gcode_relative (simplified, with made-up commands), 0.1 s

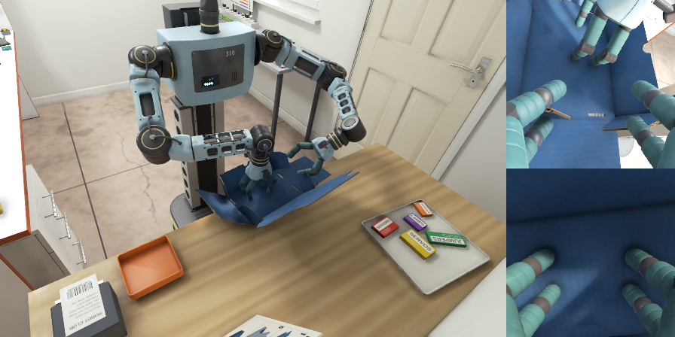R 419 -17 797, 1 0 -100, -1 100 0, 60, tips 19 -39 131, 19 38 131, -19 38 131, -19 -37 132. L 442 131 872, -28 -73 -62, -89 -6 46, 55, tips 19 43 131, 19 -29 131, -19 -43 130, -19 43 131. Base. Camera 981 -432 1513, -62 43 -66, 53 85 5

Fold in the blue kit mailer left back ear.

T1 G91 G1 X0.0 Y0.0 Z0.0 A0.0 B0.0 C0.0 S59.2
T2 G91 G1 X-1.1 Y0.6 Z3.9 A-0.1 B-0.2 C2.2 S84.4
T2 M100 (index) 0.0 -2.4 -1.0
